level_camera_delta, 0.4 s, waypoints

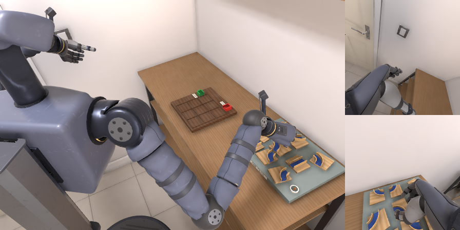R 323 690 613, 14 86 50, 95 2 -30, 24, tips 15 20 124, 15 74 125, 6 44 74, -10 40 66, -21 39 60. L -414 398 909, 66 56 50, 73 -33 -59, 96, tips 15 12 123, 21 -106 124, 4 -106 125, -13 -107 122, -28 -104 102. Camera 795, -9 66 75, 99 13 0

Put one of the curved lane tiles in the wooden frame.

R503534499498504499499t500499500i500500500m500500501r500500500l500500499 L500500500500500500500
